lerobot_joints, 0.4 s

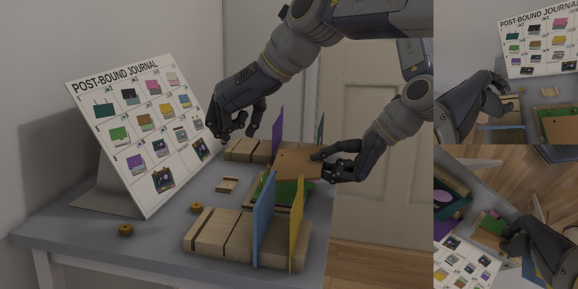R joints -2 86 -128 95 36 -70 -56, 504 0 81, 99 0 -17, -17 0 -99, 1, tips 15 38 125, 24 53 126, 6 55 125, -10 43 56, -22 42 51. L joints 42 89 -96 85 61 -53 78, 630 161 191, 9 -33 -94, -95 -30 1, 26, tips 15 -27 124, 24 -68 125, 6 -67 125, -10 -40 66, -22 -39 60. Torso joints 598. Base. Camera 445 814 414, 30 -89 -34, -95 -31 -3
{"right_j1.pos": -1.7, "right_j2.pos": 86.2, "right_j3.pos": -128.5, "right_j4.pos": 94.7, "right_j5.pos": 35.5, "right_j6.pos": -69.7, "right_j7.pos": -55.9, "right_grip.pos": 1, "right_thumb_x.pos": 15.1, "right_thumb_y.pos": 37.7, "right_thumb_z.pos": 124.5, "right_index_x.pos": 24.4, "right_index_y.pos": 52.8, "right_index_z.pos": 126.0, "right_middle_x.pos": 6.1, "right_middle_y.pos": 54.7, "right_middle_z.pos": 125.1, "right_ring_x.pos": -10.1, "right_ring_y.pos": 43.4, "right_ring_z.pos": 55.7, "right_little_x.pos": -21.9, "right_little_y.pos": 41.5, "right_little_z.pos": 51.2, "left_j1.pos": 42.1, "left_j2.pos": 88.6, "left_j3.pos": -95.7, "left_j4.pos": 84.8, "left_j5.pos": 60.6, "left_j6.pos": -52.6, "left_j7.pos": 78.1, "left_grip.pos": 27, "left_thumb_x.pos": 15.0, "left_thumb_y.pos": -26.8, "left_thumb_z.pos": 124.3, "left_index_x.pos": 24.0, "left_index_y.pos": -67.6, "left_index_z.pos": 125.2, "left_middle_x.pos": 5.8, "left_middle_y.pos": -67.0, "left_middle_z.pos": 125.3, "left_ring_x.pos": -10.0, "left_ring_y.pos": -40.1, "left_ring_z.pos": 66.0, "left_little_x.pos": -21.6, "left_little_y.pos": -38.8, "left_little_z.pos": 60.0, "t1.pos": 598.4, "forward.pos": 0.0, "left.pos": 0.0, "turn_left.pos": 0.0}

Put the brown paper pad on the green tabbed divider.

{"right_j1.pos": -0.1, "right_j2.pos": 85.0, "right_j3.pos": -129.0, "right_j4.pos": 92.9, "right_j5.pos": 31.7, "right_j6.pos": -67.0, "right_j7.pos": -53.8, "right_grip.pos": 1, "right_thumb_x.pos": 18.6, "right_thumb_y.pos": 53.7, "right_thumb_z.pos": 118.6, "right_index_x.pos": 21.2, "right_index_y.pos": 42.9, "right_index_z.pos": 122.2, "right_middle_x.pos": 5.5, "right_middle_y.pos": 49.3, "right_middle_z.pos": 122.5, "right_ring_x.pos": -10.2, "right_ring_y.pos": 43.7, "right_ring_z.pos": 55.4, "right_little_x.pos": -21.2, "right_little_y.pos": 40.7, "right_little_z.pos": 52.0, "left_j1.pos": 42.1, "left_j2.pos": 88.6, "left_j3.pos": -95.7, "left_j4.pos": 84.8, "left_j5.pos": 60.6, "left_j6.pos": -52.6, "left_j7.pos": 78.1, "left_grip.pos": 27, "left_thumb_x.pos": 15.2, "left_thumb_y.pos": -26.6, "left_thumb_z.pos": 124.3, "left_index_x.pos": 24.0, "left_index_y.pos": -67.7, "left_index_z.pos": 125.2, "left_middle_x.pos": 5.8, "left_middle_y.pos": -67.0, "left_middle_z.pos": 125.3, "left_ring_x.pos": -10.1, "left_ring_y.pos": -40.2, "left_ring_z.pos": 66.1, "left_little_x.pos": -21.4, "left_little_y.pos": -38.7, "left_little_z.pos": 60.0, "t1.pos": 598.5, "forward.pos": 0.0, "left.pos": -0.1, "turn_left.pos": 0.0}
